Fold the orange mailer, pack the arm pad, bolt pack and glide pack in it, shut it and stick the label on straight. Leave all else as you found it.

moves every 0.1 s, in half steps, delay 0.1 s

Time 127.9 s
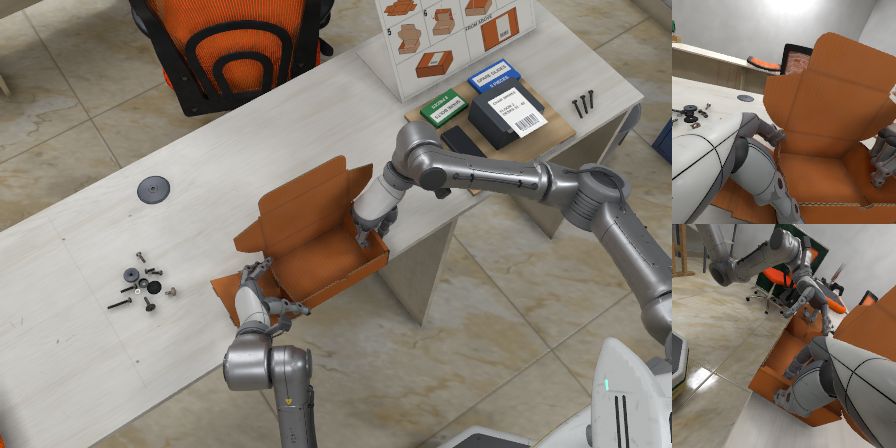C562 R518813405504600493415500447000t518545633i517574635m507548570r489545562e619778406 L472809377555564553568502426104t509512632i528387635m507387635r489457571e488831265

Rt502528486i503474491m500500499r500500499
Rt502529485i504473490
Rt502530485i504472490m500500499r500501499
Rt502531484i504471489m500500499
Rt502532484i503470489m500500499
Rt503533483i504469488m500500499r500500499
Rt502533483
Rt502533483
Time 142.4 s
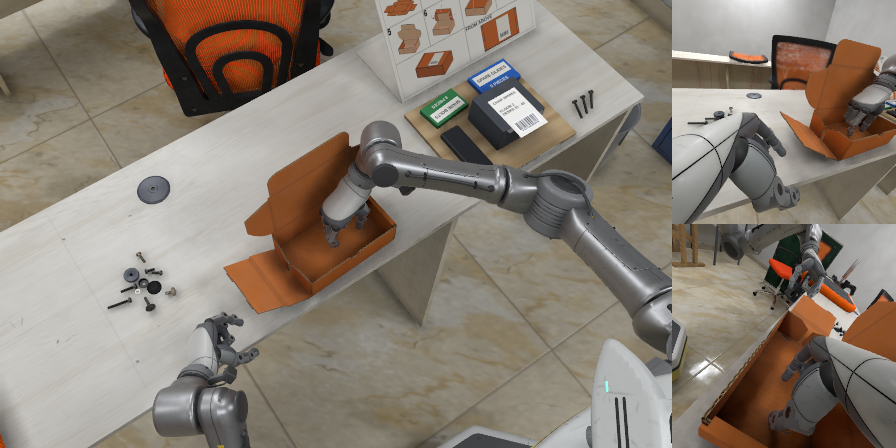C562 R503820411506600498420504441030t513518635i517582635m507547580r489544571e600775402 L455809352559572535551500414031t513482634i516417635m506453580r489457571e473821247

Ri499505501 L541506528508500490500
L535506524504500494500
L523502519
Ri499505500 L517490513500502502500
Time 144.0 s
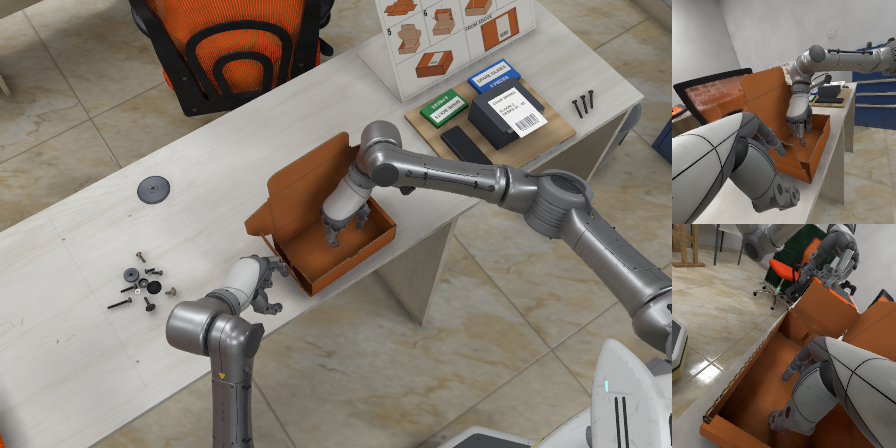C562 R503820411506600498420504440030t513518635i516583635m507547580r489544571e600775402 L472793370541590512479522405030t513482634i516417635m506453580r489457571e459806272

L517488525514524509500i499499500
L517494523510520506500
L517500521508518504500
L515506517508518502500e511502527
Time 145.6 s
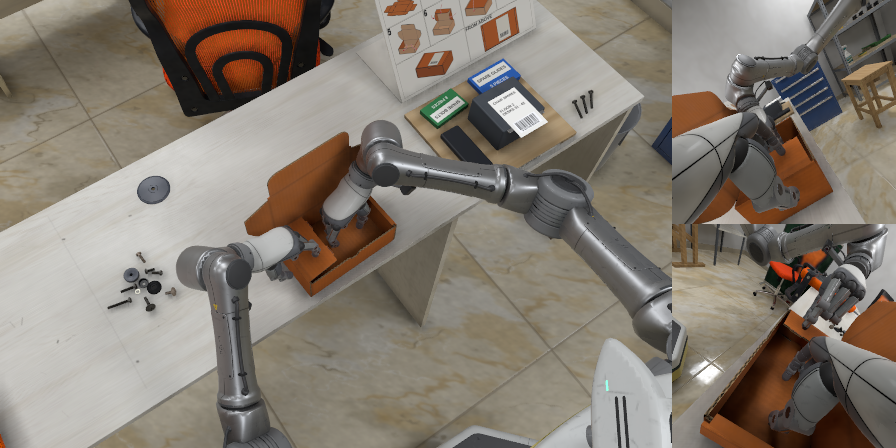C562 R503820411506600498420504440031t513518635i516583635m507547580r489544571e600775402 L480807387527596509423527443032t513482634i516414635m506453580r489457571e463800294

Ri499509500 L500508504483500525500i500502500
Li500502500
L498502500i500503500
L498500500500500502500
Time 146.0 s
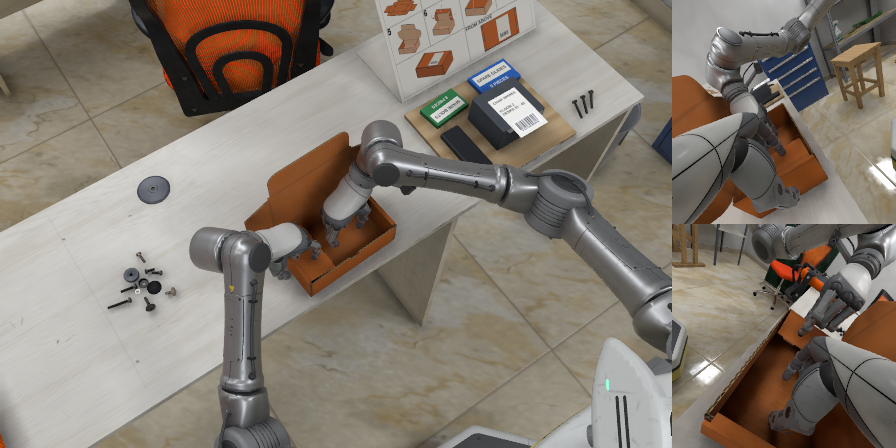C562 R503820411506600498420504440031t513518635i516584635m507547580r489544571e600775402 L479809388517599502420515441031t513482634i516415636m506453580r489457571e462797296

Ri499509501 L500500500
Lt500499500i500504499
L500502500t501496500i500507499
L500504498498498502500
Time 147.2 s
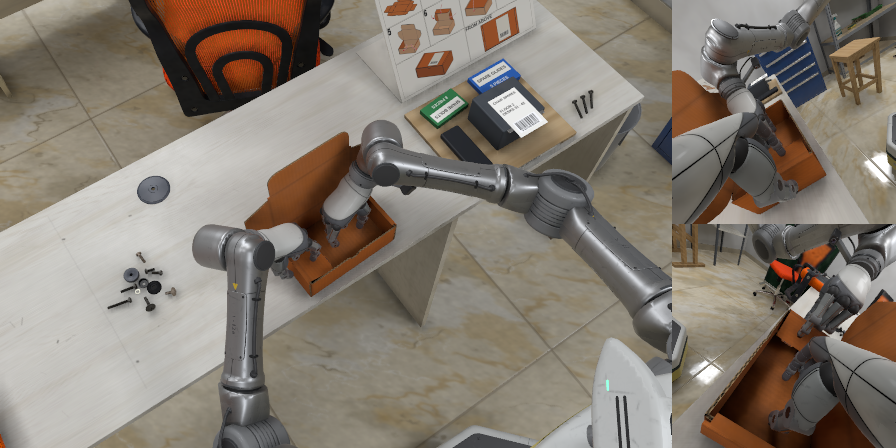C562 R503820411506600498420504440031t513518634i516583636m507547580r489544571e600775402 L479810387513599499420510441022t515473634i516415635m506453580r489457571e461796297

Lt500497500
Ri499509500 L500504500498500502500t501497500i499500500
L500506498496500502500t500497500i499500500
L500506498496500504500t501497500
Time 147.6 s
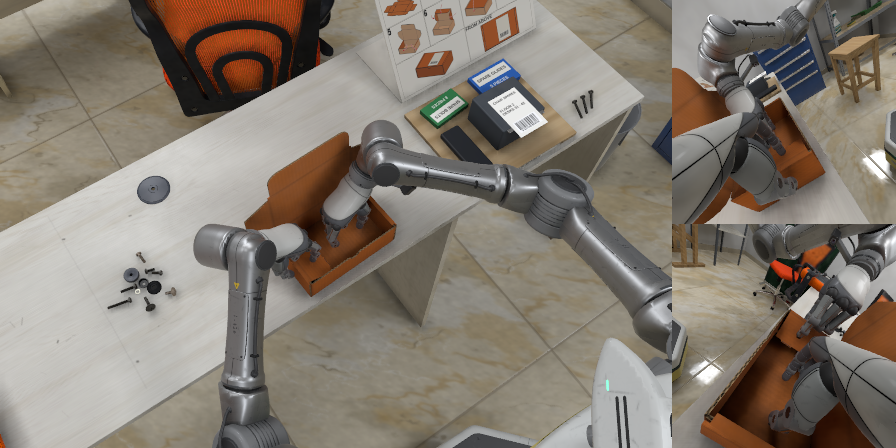C562 R503820411506600498420504440031t513518634i516583635m507547580r489544571e600775402 L478810387511599498420508440019t515469634i516415635m506453580r489457571e461796297

hold
L500504500498500502500t500498500
L500506498498500502500t500498500
L500506498498500504500
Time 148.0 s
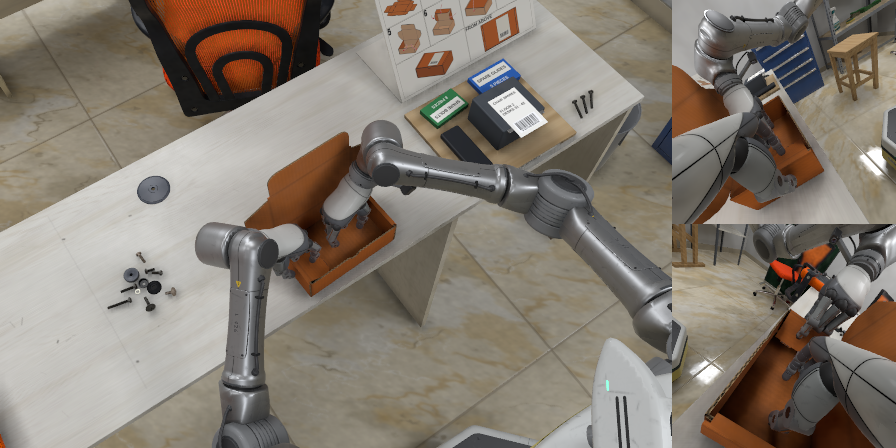C562 R503820411506600498420504440031t513518634i516584635m507547580r489544571e600775402 L478811387510599496420506440016t516466634i516414635m506453580r489457571e461795297

L500506498t500498500
L500506500498500502500t500498500
L500506500496500502500t500498500
L500506498t500498500
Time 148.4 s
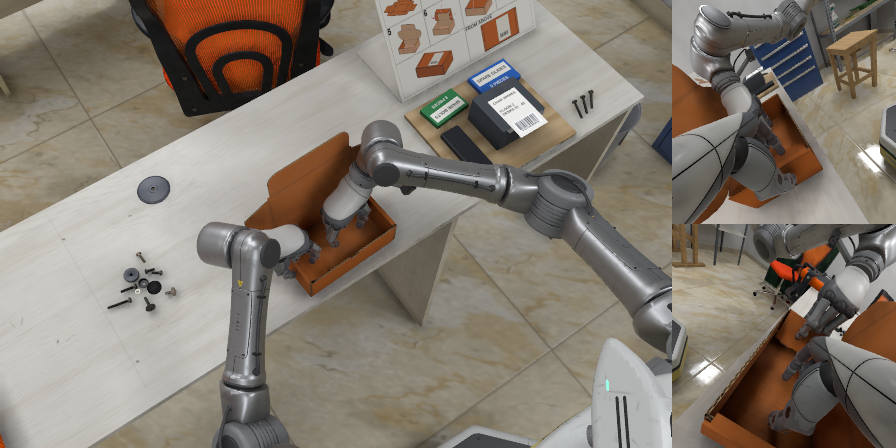C562 R503820411506600498420504440031t513518634i516584635m507547580r489544571e600775402 L478812387508600495420503440014t516464634i516414635m506453580r489457571e461795298

L500504498498500504500t500498500
L500504498498500504500t500498500
L500504500t500498500i501500500
L500506500498500502500t500498500
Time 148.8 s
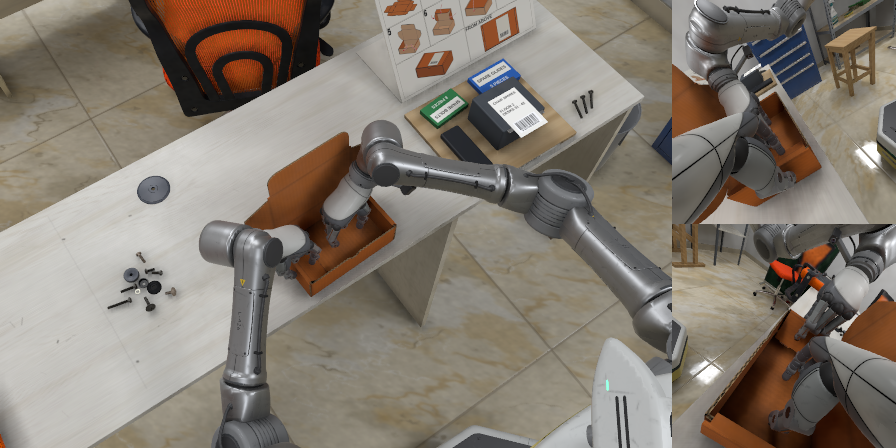C562 R503820411506600498420504440031t513518634i516584635m507547580r489544571e600775402 L478812387506600494420501440012t517462634i516414635m506453580r489457571e461795298

Lt500498500
Lt500497500
Lt500495498i500508500
Lt500495498m500500498r500500498
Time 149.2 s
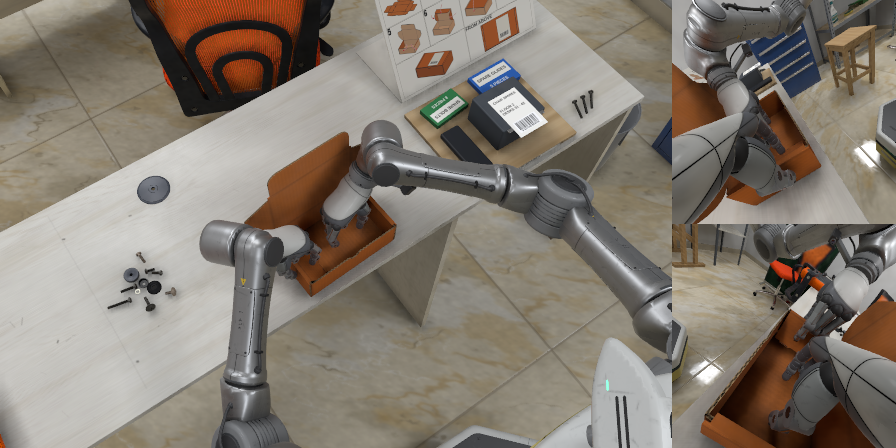C562 R503820411506600498420504440031t513518634i516584635m507547580r489544571e600775402 L478813387505600494420501440011t517460634i516413635m506453580r489457571e461795298

Lt500495498i500508500
Ri498508501 Lt500494498m500500497r500500497
Lt500493498i501508499
Lt500492497i501509499m500500498r500499498
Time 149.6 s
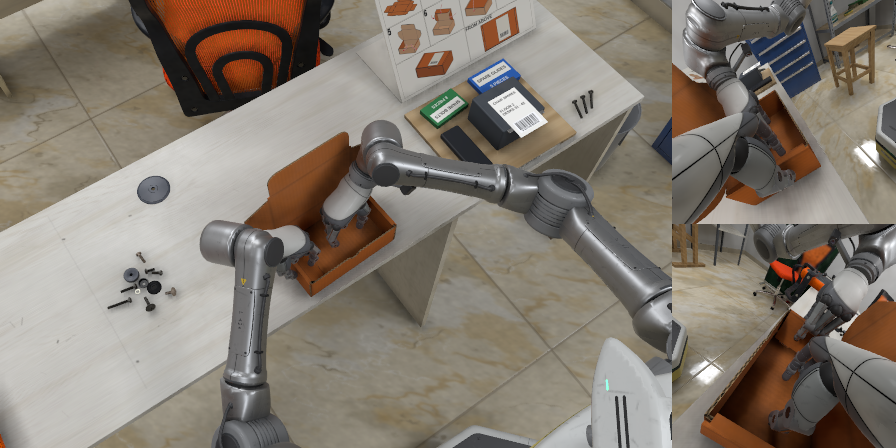C562 R503820411506600498420504440030t513518634i516583636m507547580r489544571e600775402 L478813387505600493420500440009t517460634i516416635m507453577r489457568e461795298

Lt500491497i501510499m500500498
Ri499509500 Lt500489497i501510499r500499499
Lt500488496i501510498r500500499
Lt501486495i501511498m500500499
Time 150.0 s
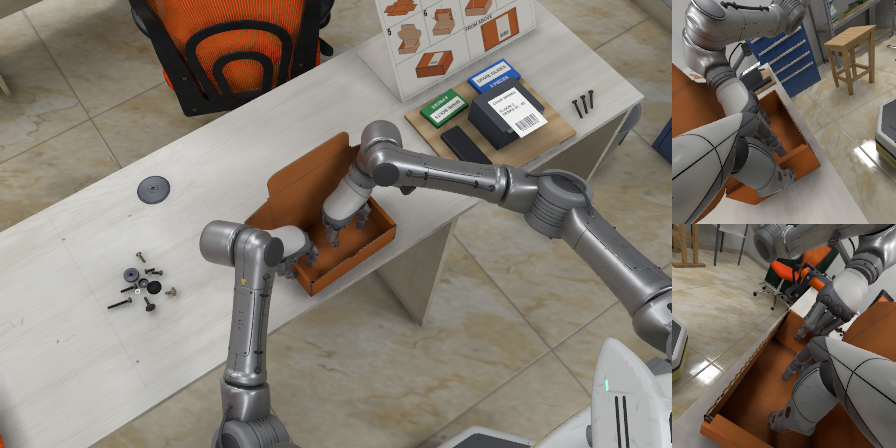C562 R503820411506600498420504440030t513518634i516583635m507547580r489544571e600775402 L478813387505600493420500440005t517458633i517421635m507453575r489455567e461795298

Lt501485495i501511498r500500499
Ri499510500 Lt501484494i501511498m500499499r500500499
Lt501483494i501511498m500499499r500500499
Lt501481493i501511498r500500499
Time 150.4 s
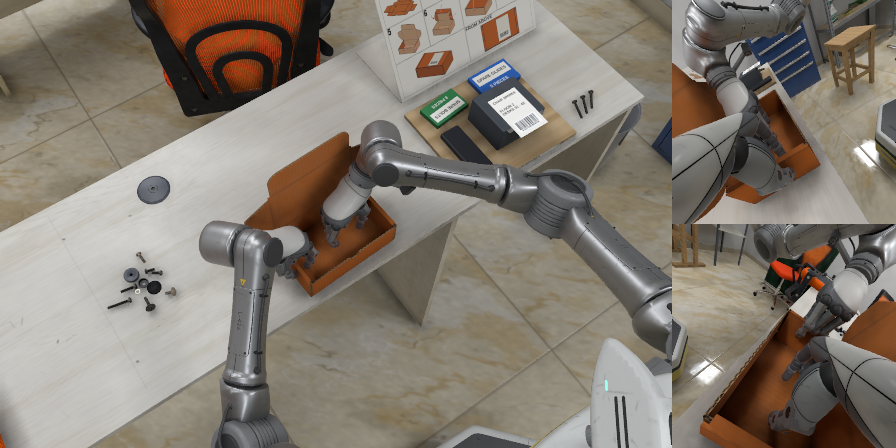C562 R503820411507600498420504440030t513518634i516583635m507547580r489544571e600775402 L477813386505600493420500440002t517457633i517425634m507452574r489456566e461795298

Lt501480492i501512497m500500499
Lt501479492i501512497r500499499
Lt501478491i502513497m500500499
Ri498510501 Lt501477490i502515496m500500499r500500499
Lt501477490i502516496r500500499
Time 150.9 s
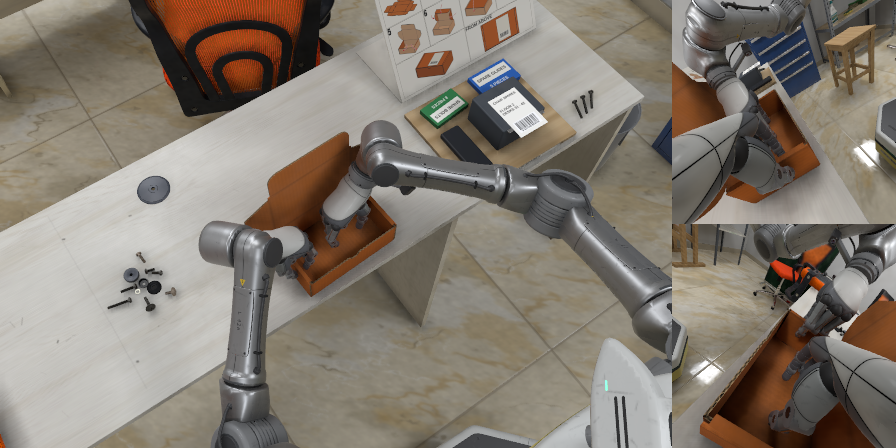C562 R503820411507600498420504440031t513518634i516583635m507547580r489544571e600775402 L477813386505600493420500440000t518455633i517426634m507452573r489455565e461795298

Lt502476489i502517495m500500499
Lt502475488i503518495r500500499
Ri499511501 L502498500508500490500t502473488m500500499
L500498498515500479500t502473487i503520494m500500499
L500498496517500475500t502472486i502521493r500499499
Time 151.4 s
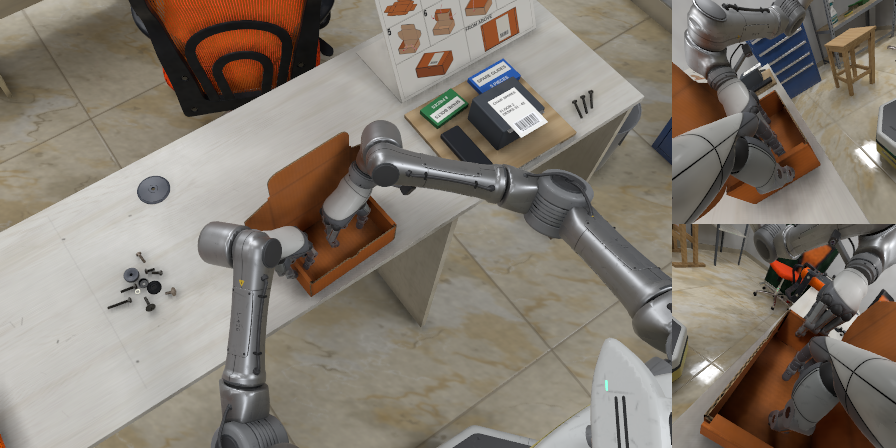C562 R503820411506600498420504440031t513518634i516583636m507547580r489544571e600775402 L477813386510599497420506440000t518455633i518427634m507452571r489455563e461797295

L500498498517500477500t502472486i502522493m500499499
L502498500511500485500t503471485i503523492
Ri498511500 Lt503470485m500500499r500500499
Lt503469484i504525491m500500499
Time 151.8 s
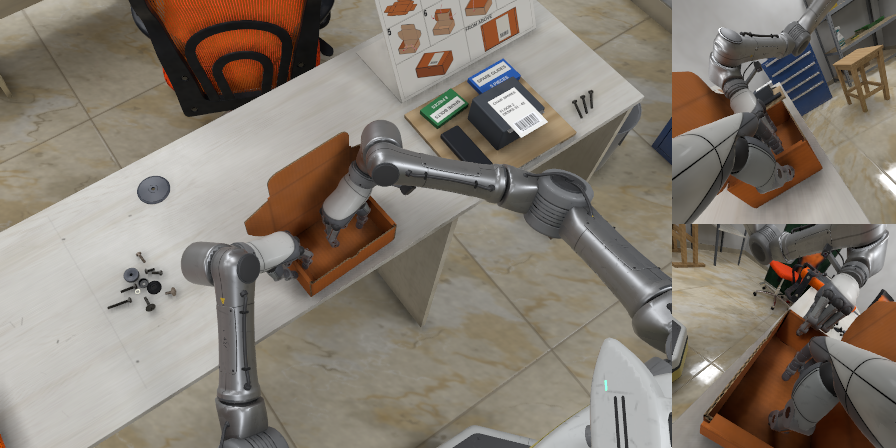C562 R503820411506600498420504440030t513518634i516583636m507547580r489544571e601775402 L477813386523597506422522442000t518454633i517427634m507452570r489454562e462800292

Lt503468483r500500499
Lt503468483i503527490m500500499
Lt503467482i503528489r500499499
Ri498512500 Lt503467482m500500499
Lt503467482
Lt503467482
Lt503467482
L506496500502500498500t503467482
L504498500506500494500t503467482
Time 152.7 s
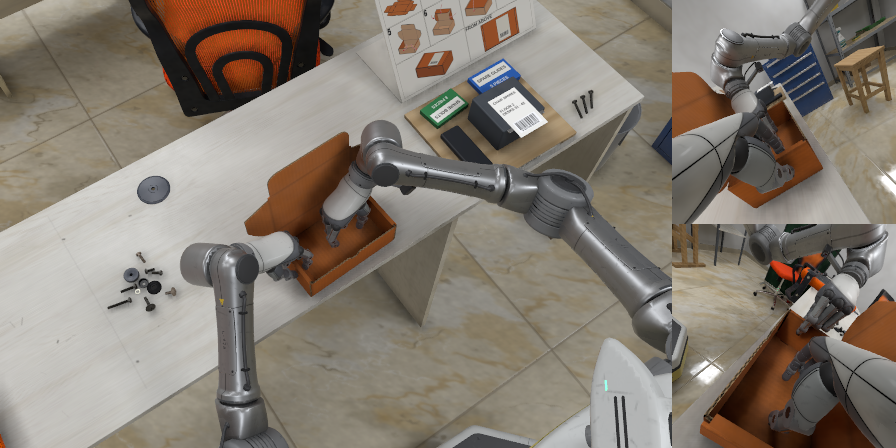C562 R503820411507600498420504440030t513518634i516583635m507547580r489544571e600775402 L477813386523597506422522441000t518454633i519427634m507452568r489453561e462800292

L504498500509502488500t503467482
L504498500511502483500t503467482
L504498500511500483500t503467482
L504496500t503469483
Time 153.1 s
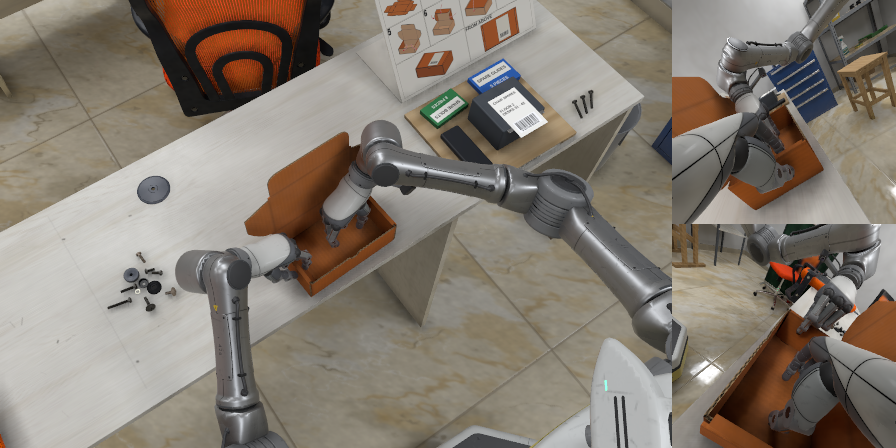C562 R503820411507600498420504440030t513518634i516583635m507547580r489544571e601775402 L476813386531594512424532443000t518454633i519427635m507452568r489453561e463803290

L506496502504502496500t503469483
Ri498513500 L506496502t504468483
Lt503469484
Lt503469484
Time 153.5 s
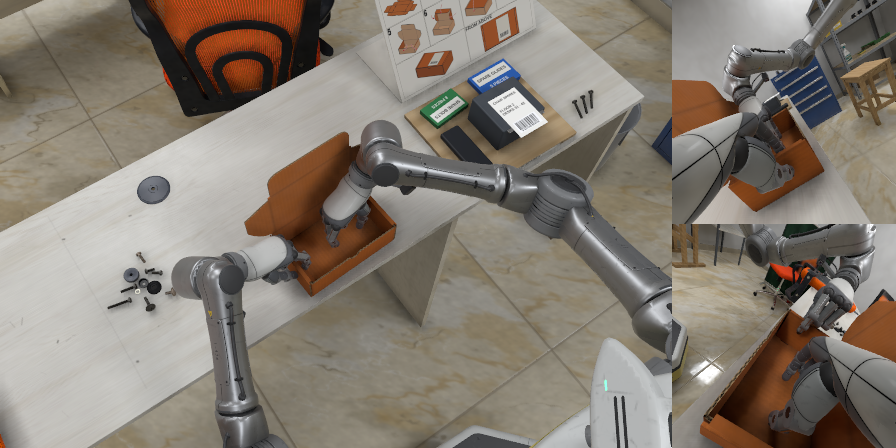C562 R503820411507600498420504440031t513518634i516583635m507547580r489544571e601775402 L476813386533593514425535444000t518454633i519427635m507452568r489453561e463803290

Lt504469484
L506496502502500498500t504469483
L504498500509500488500t504469483
L502498498515500479500t504469483
L502498500511500483500t504469484
Lt504470484
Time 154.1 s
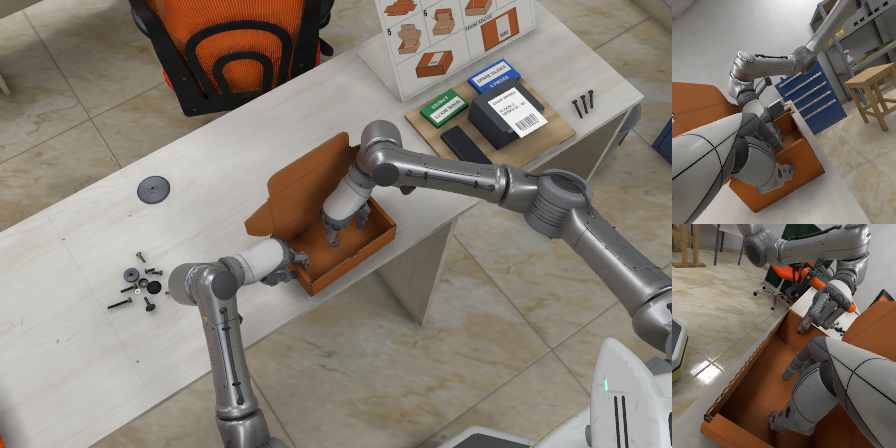C562 R503820411507600498420504440031t513518634i516583635m507547580r489544571e601775402 L476813386541589520429545446000t518453633i519427635m507452568r489453561e465806288

Lt504470484
Ri498513501 Lt504470484
Lt504470484
Lt504470484
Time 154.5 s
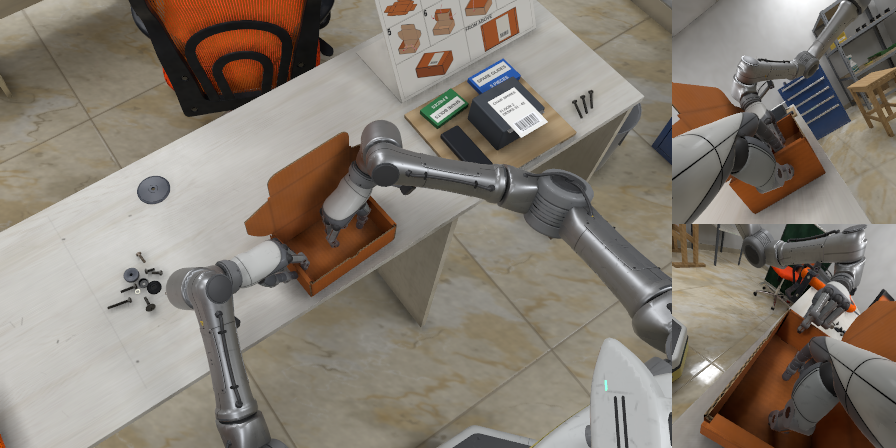C562 R503820411507600498420504440031t513518634i516583636m507547580r489544571e601775402 L476813386542588520429546446000t518453633i519427635m507452568r489453561e465806288

Lt504470484
Lt504470484
Lt504470484
Lt504470484
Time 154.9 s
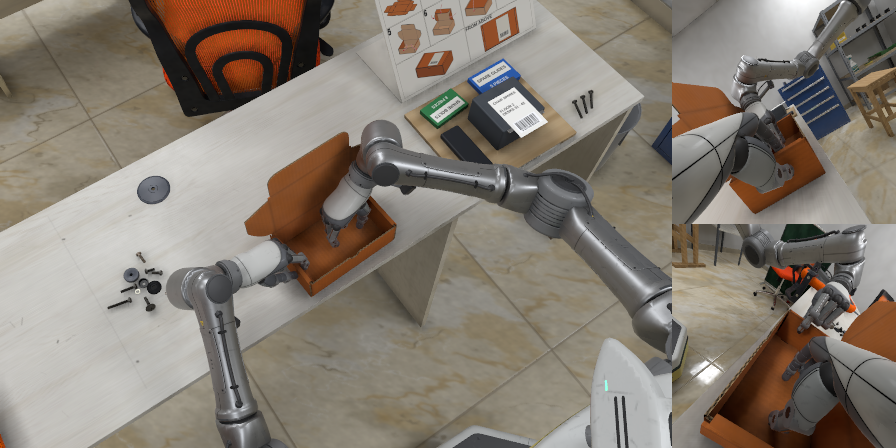C562 R503820411507600498420504440030t513518634i516583636m507547580r489544571e601775402 L476813386542588520429546446000t518453633i519427635m507452568r489453561e465806288

Ri498514500 L506496502506502494500t505470484
Ri498514499 L504498500513502485500t505470484
L504498500513500483500t505471485
L504496500508500490500t505471485
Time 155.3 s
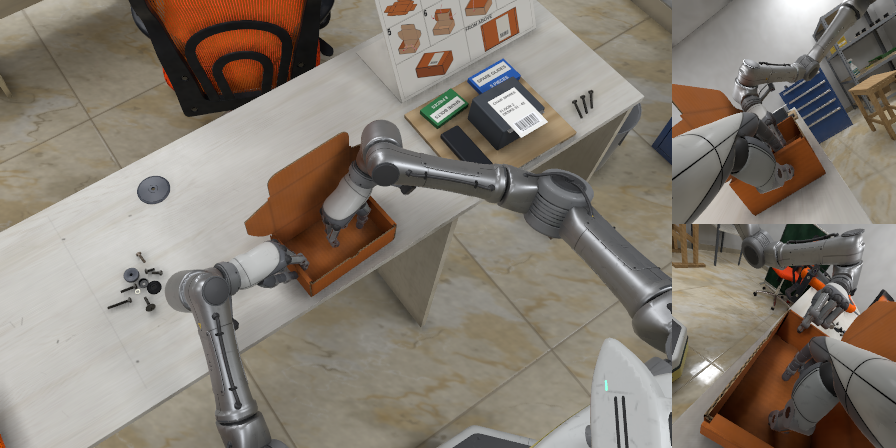C562 R503820411507600498420504440031t513518634i516583635m507547580r489544571e601775402 L476813386547585525432553449000t518453632i519428635m507452568r489453561e467808287

Lt505471485
Lt505470484
Lt505471485
Lt505471484
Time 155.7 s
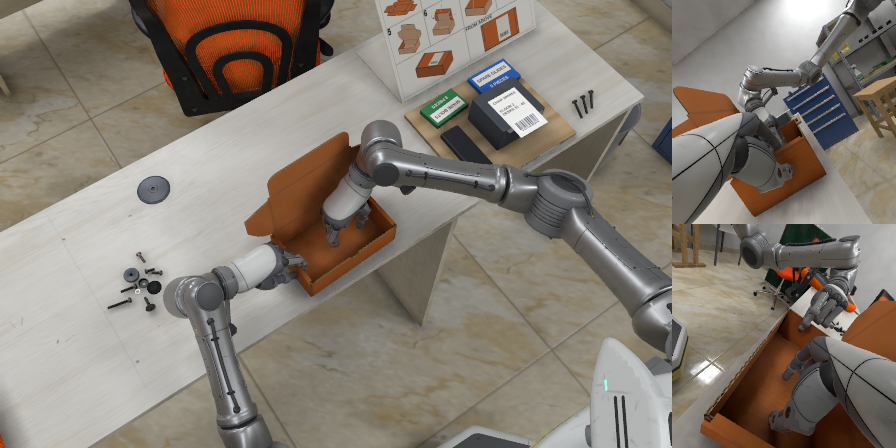C562 R503820411507600498420504440031t513518634i516584635m507547580r489544571e601775402 L476813386549583526433555450000t518452632i519429634m507452568r489453561e467809287

Lt505471484
hold
Ri498513501
L508494502498500502500
L510494504492500510500
L510494506487500519500
L510494506485500521500
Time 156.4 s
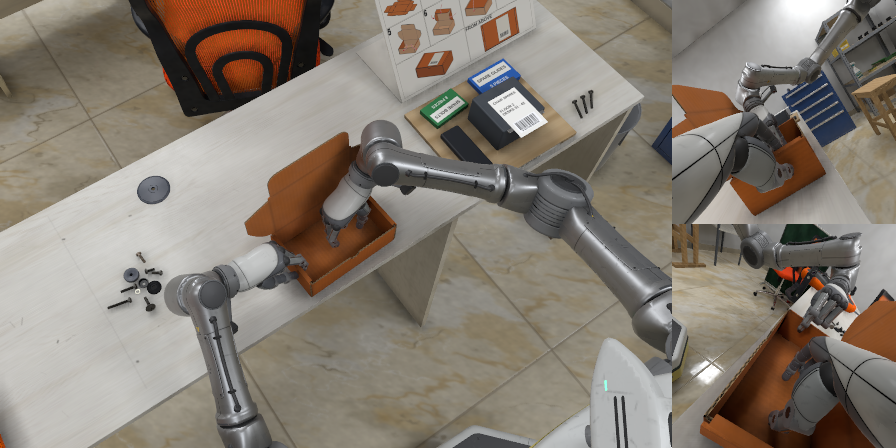C562 R503820411507600498420504440030t513518634i516583636m507547580r489544571e601775402 L476813386544587522430548447000t518452632i519430634m507452568r489453561e465806288

L510496506485500521500
L510498506483500521500
L510500506483500523500t506470483
Ri498514500 L512500507483502523500
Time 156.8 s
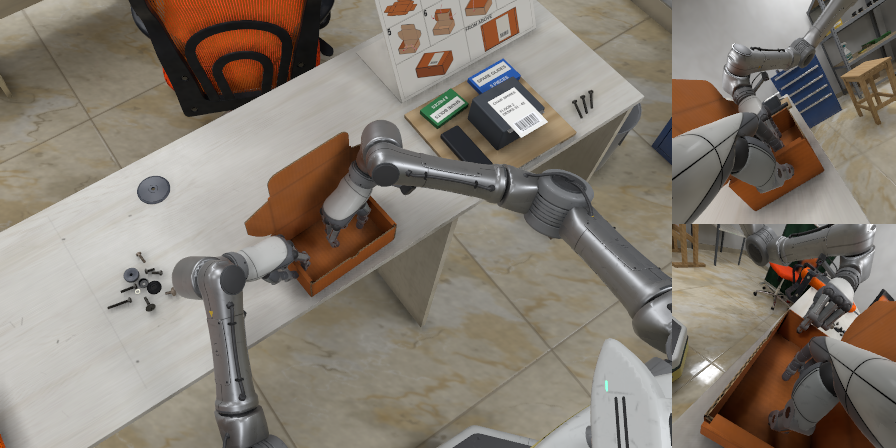C562 R503820411507600498420504440031t513518634i516583636m507547580r489544571e600775402 L477813386529595511424529442000t518452632i519431633m507452568r489453561e462801291

L512502505483500523500
L510504506483500523500t506469484i501522492e501484528
L510506506483500523500t506468483i501521492e503484528
L510506506483500523500
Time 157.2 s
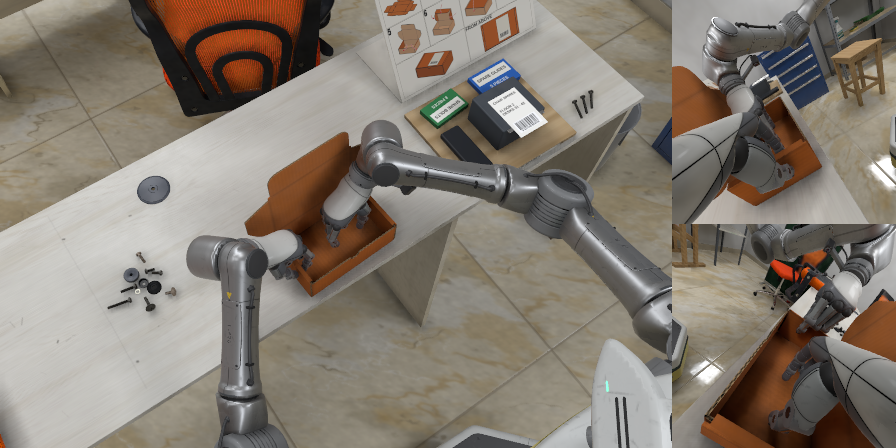C562 R503820411507600498420504440031t513518634i516583636m507547580r489544571e600775402 L477813386512599498420509440000t518454633i518433632m507452568r489453561e461797296

Ri498513499 L508508506487500517500t507467482i503519493
L506508504494500508500
Lt507468483i503517494
Lt507467482
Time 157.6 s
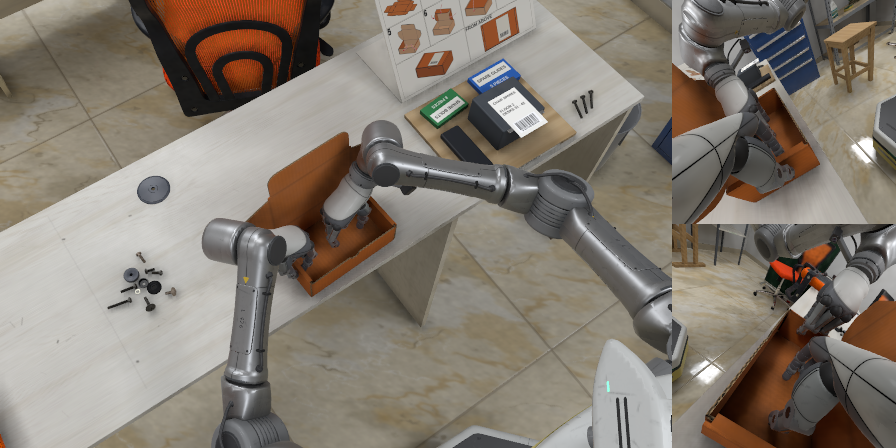C562 R504820411507600498420504440031t513518634i516584635m507547580r489544571e600775402 L477813386502600492420497440000t518455633i518434632m507452568r489453561e461794298

Lt507466481
Ri498513501 Lt504482492i501509497
Lt500501500i499500500
hold
Li500499500
Ri499512500 Lt500499499i500499500
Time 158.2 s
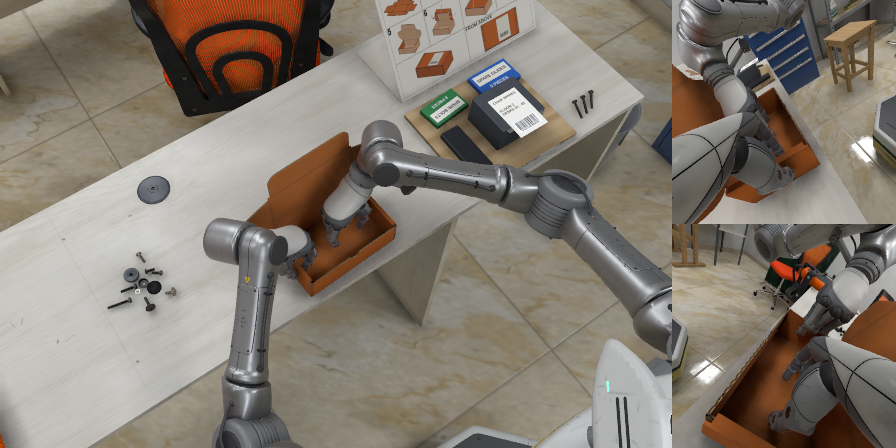C562 R504820411506600498420504440031t513518634i516584635m507547580r489544571e601775402 L478814387502600491420497440000t517459634i517433632m507452568r489453561e461795298

Li500498500
Lt500502499i500495501m500500501r500500501
Lt498511500i499487503m500501506r500502505
Lt496521500i499482503r500503507
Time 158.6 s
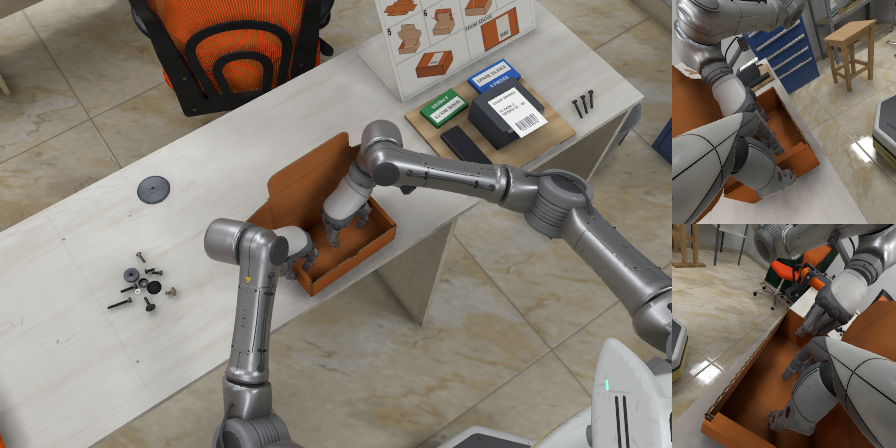C562 R504820411506600498420504440031t513518634i516584635m507547580r489544571e601775402 L478814387502600491420497440007t516462633i517426633m507452570r489454562e461795298

L500500500t496522500i499483502m500500507r500503507
Lt498513500m500499506r500501505
Ri498511501 Lt499504500i500496500m500499506r500500503
Li501500500m500499507r500500502
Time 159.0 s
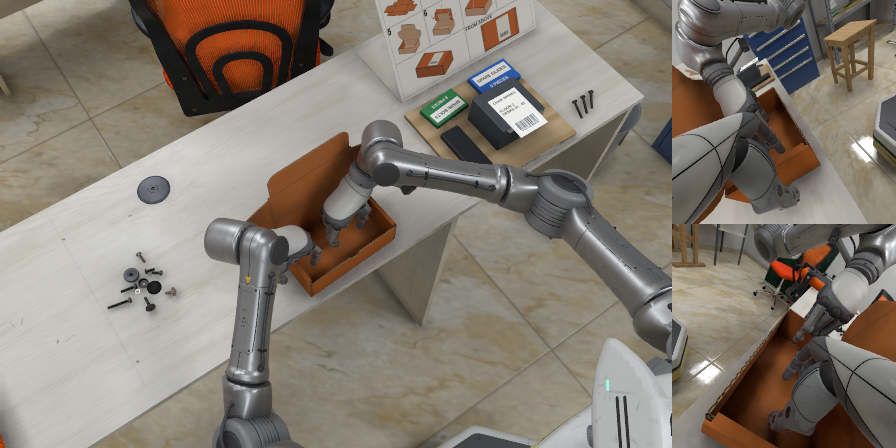C562 R504820411506600498420504440031t513518634i516584635m507547580r489544571e600775402 L478813387502600492420497440035t513483634i516410635m507453575r489456570e461794298

Li500502500
Ri498511500 Lm500499507
L500508500i500502500m500499508
L500502500500500498500i500503500
L502492500502500496500i500503500m499499509
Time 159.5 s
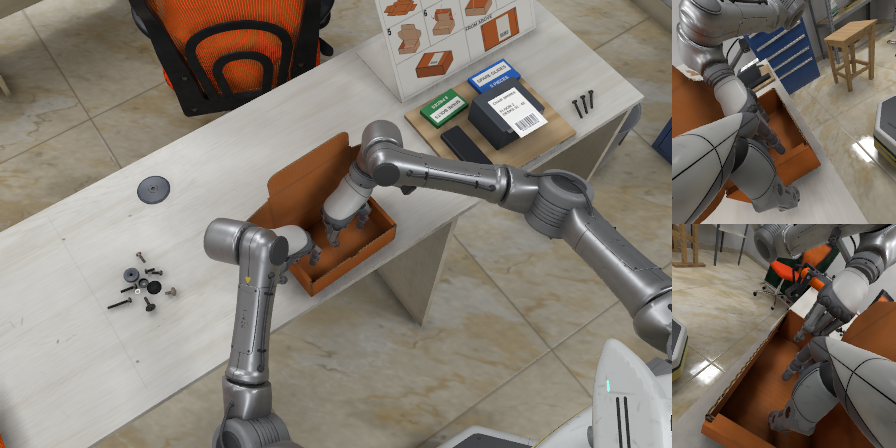C562 R504820411506600498420504440031t513518634i516583636m507547580r489544571e600775402 L478813387502600492420497440033t513482634i516412635m507454578r489457571e461794298

L502476500506500492500i500503500
L502458500510500490500i500503500
Ri498512499 L504446502509500488500i500502500m500500499
L506448506510500490500m500501498
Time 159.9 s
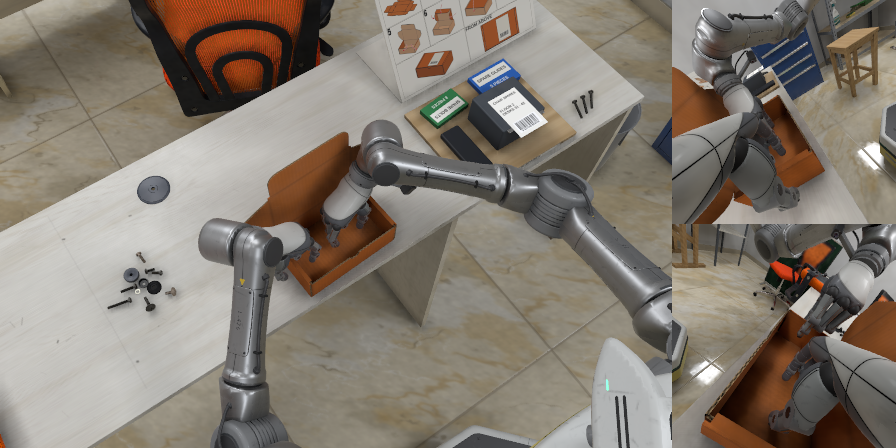C562 R503820411506600498420504440031t513518634i516583636m507547580r489544571e600775402 L479806387509600498420505440032t513482634i516416635m506453586r489457571e460793298

L513460515m500501498
Ri499511500 L523480527498500506500m500501497
L528492533493500512500
L526498531493500514500m500500498
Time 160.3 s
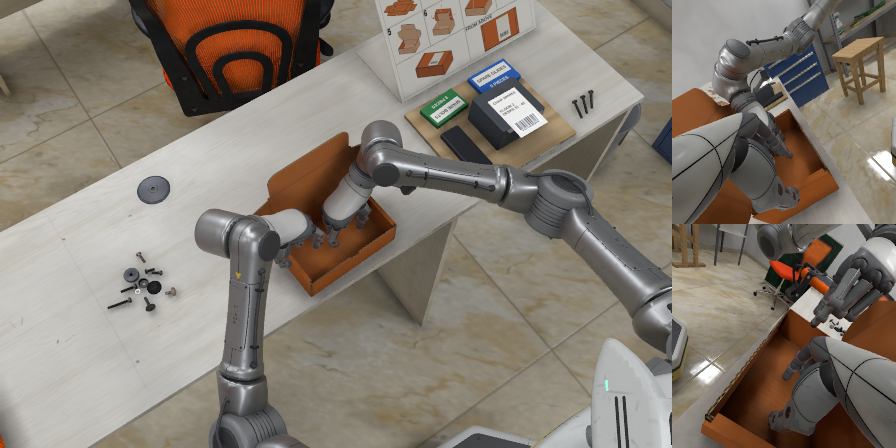C562 R503820411507600498420504440031t513518634i516584635m507547580r489544571e600775402 L482799392509600499420506440031t513482634i516416636m506454583r489457571e461789304

Ri498510501 L515500519496500510500m500500498
L506500508498500504500
Lm500499499
Ri498510501 L500500498
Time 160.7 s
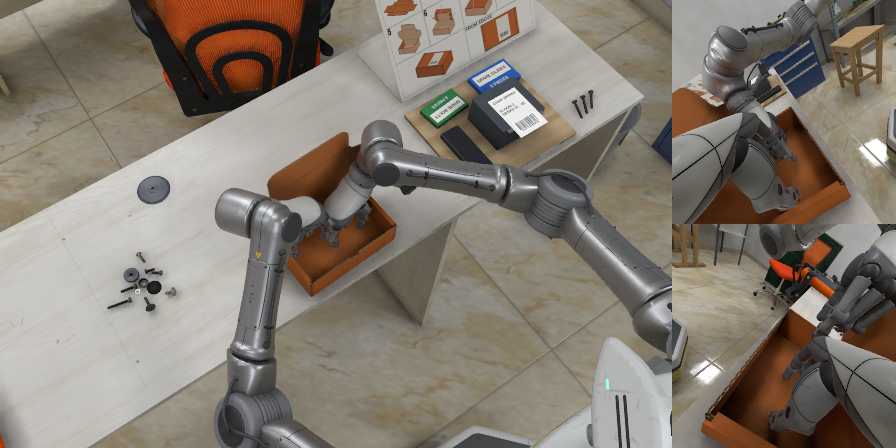C562 R503820411506600498420504440031t513518634i516584635m507547580r489544571e600775402 L485799395503600496420500440031t513482634i516416636m506454581r489457571e463787307

hold
L500504500
L500510500
L500518500
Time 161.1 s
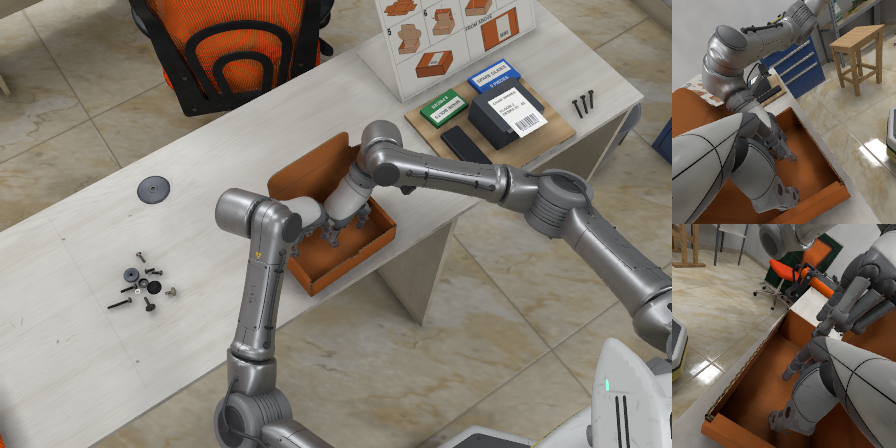C562 R504820411506600498420504440031t513518634i516584636m507547580r489544571e600775402 L485800395503600496420500440031t513482634i516416636m506453580r489457571e463788307

Ri499510500 L500524500
L500524500
L500522500
L500520498
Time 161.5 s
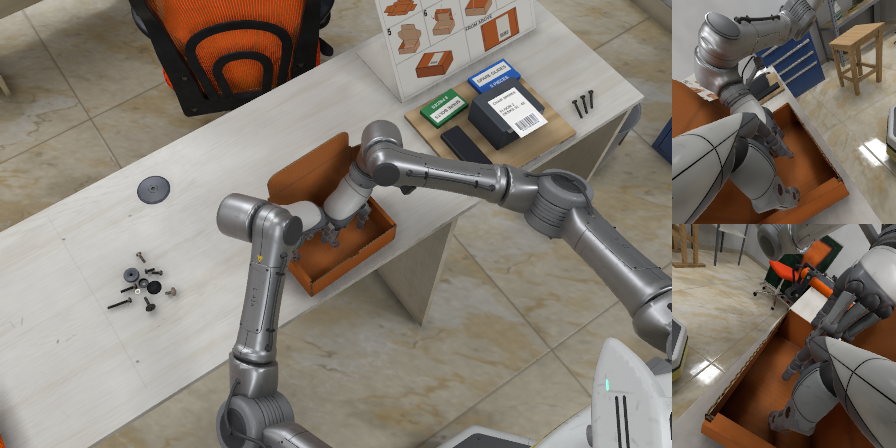C562 R503820411506600498420504440031t513518634i516584635m507547580r489544571e600775402 L485804395503600496420500440030t514480634i516416636m506453580r489457571e463790306

L498518498
L496512498t499505501
Ri498509501
Ri498508501 Lt499507501
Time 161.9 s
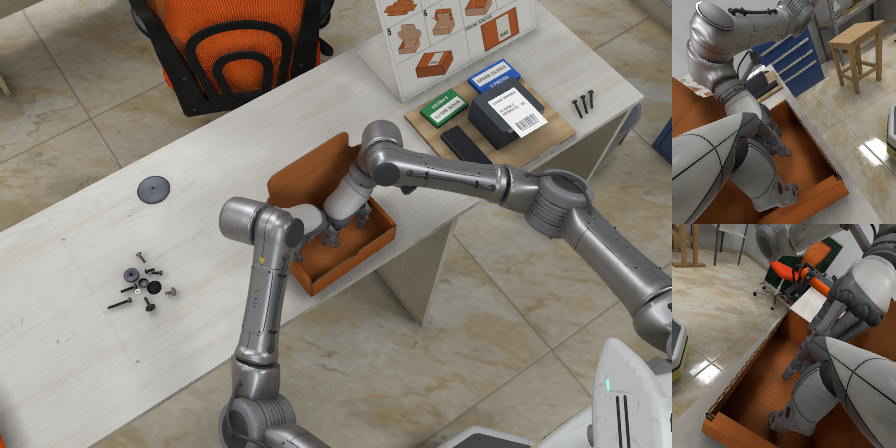C562 R504820411506600498420504440031t513518634i516584636m507547580r489544571e601775402 L485807395503600496420500440027t514478634i516417635m506453580r489457571e464791306

Lt499508501
Lt499509500
Ri499508500
Lt499510500
R500508498 L498504498t498511500
R502494500i499508500 L500502500
R506468500 L502496502t498510501
R510432498i500501500e507458516 L506486502i499498500
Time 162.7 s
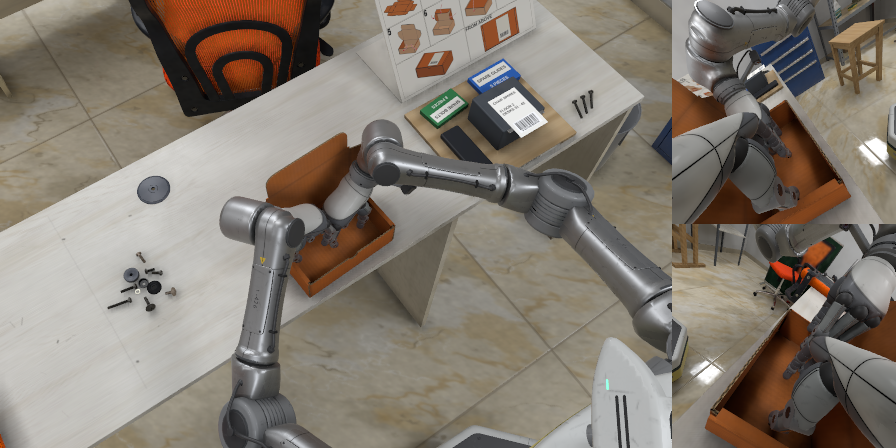C562 R504819411507600498420505440034t513518634i515590636m507547580r489544571e601774402 L485807396503600496420500440035t513486634i517418635m506453580r489457571e464791306

R518408495502502500500i500499499e513452519 L510474500t500498500
R524402493500506502500i500499499 L506468498t501494500i499495500
R534416500496518504500i500500499 L500476496t501493500i499494500
R551442512490536508500i500501500 L494490494i500495500
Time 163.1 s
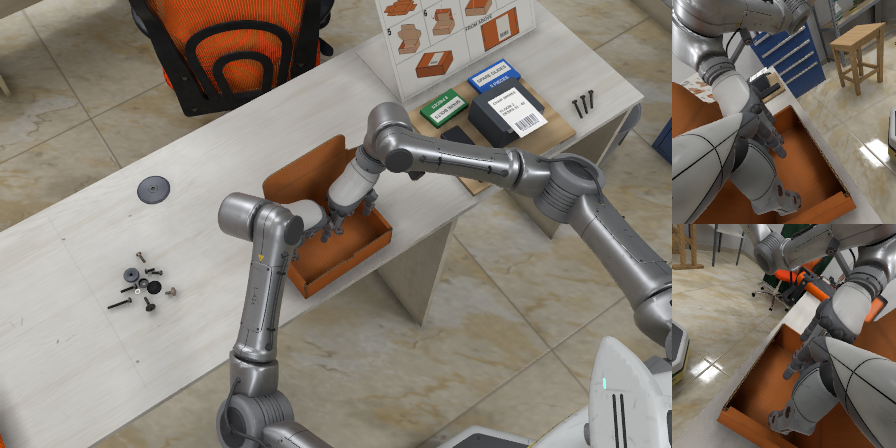C562 R508801411506600499417504444032t513518634i515587635m507547580r489544571e608766407 L485802396503600496420501440034t513485634i516417635m507453580r489457571e463789307

R565464521487548513500i501497500 L494502494i500499500
R571472525487554515500 L498512494i500502500
R573474524487556515500i501497500 L500518496i500502500
R573476522485558515500 L500520498
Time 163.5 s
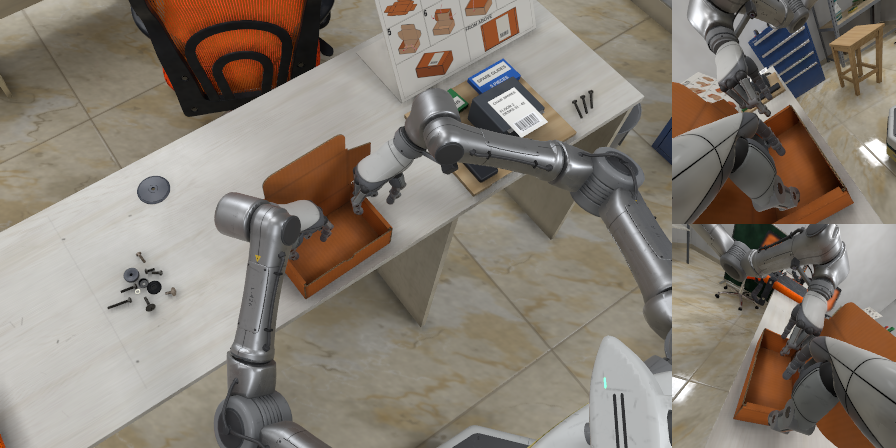C562 R521793416494599490403492477031t513518635i516585635m507547580r489544571e632772409 L484804395503600496420500440032t513482635i516415635m507453580r489457571e463790306

R565480519487550513500i500499500 L502518498
R551484514490538510500 L502514498
R530488509494524506500 L500508498
R514494503496512502500 L498504498
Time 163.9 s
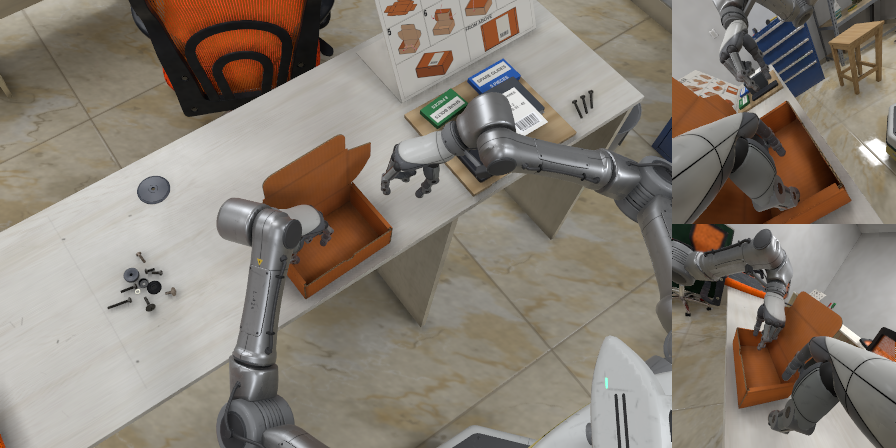C562 R533789419481597486402483511031t513518635i516584635m507547580r489544571e648775407 L484807395503600496420500440032t513482635i516416635m507453580r489457571e463791305

hold
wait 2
Lt500500499
hold
L500498496
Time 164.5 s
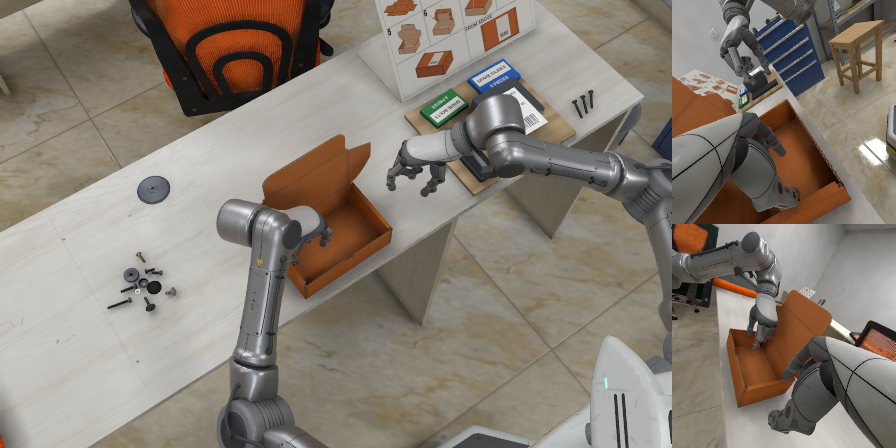C562 R534789420481597485403483515031t513518635i516584635m507547580r489544571e648776406 L484808395503600496420500440031t513482634i516416635m507453580r489457571e463791305

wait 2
Lt500501501
hold
L500498498500502500500
L500492500
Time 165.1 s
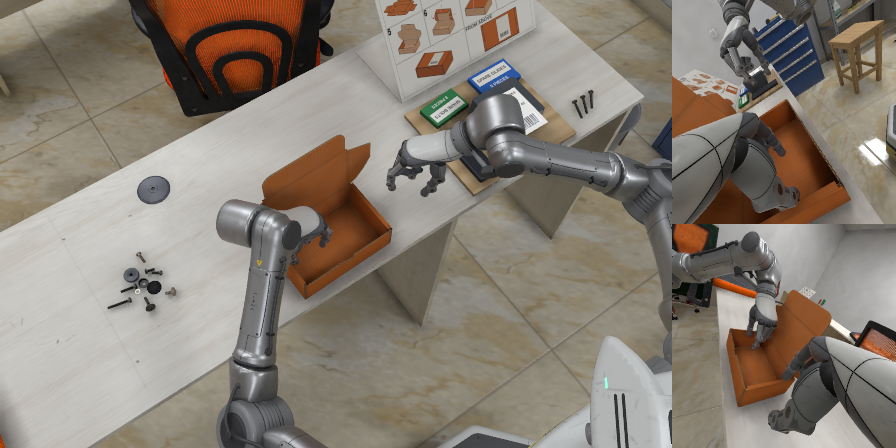C562 R534789420481597485403483515031t513518635i516584635m507547580r489544571e648776406 L484808395503600496420500440032t513482634i516416635m507453580r489457571e463791305

L502482504500504500500
L502470502
L500464498
L498466496
